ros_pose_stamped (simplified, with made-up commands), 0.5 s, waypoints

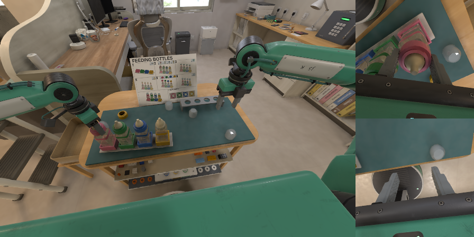R 459 -271 939, 1 0 -100, 1 -100 0, 61. L 478 284 866, 0 0 -100, 71 70 0, 55. Base. Camera 131 -12 1286, 64 -10 -76, -15 -99 0
right_pose: {position: {x: 0.4591, y: -0.2711, z: 0.9389}, orientation: {x: 1.000, y: 0.004, z: 0.005, w: 0.000}}
right_gripper: {position: 0.0608}
left_pose: {position: {x: 0.4783, y: 0.2838, z: 0.8663}, orientation: {x: 0.387, y: 0.922, z: 0.001, w: 0.000}}
left_gripper: {position: 0.0553}
base: {forward: 0.0000, left: 0.0000, turn_left: 0.000}

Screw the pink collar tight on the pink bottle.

right_pose: {position: {x: 0.4591, y: -0.2711, z: 0.9388}, orientation: {x: 1.000, y: 0.004, z: 0.005, w: 0.000}}
left_pose: {position: {x: 0.4783, y: 0.2837, z: 0.8667}, orientation: {x: 0.073, y: 0.997, z: -0.001, w: 0.000}}
left_gripper: {position: 0.0703}
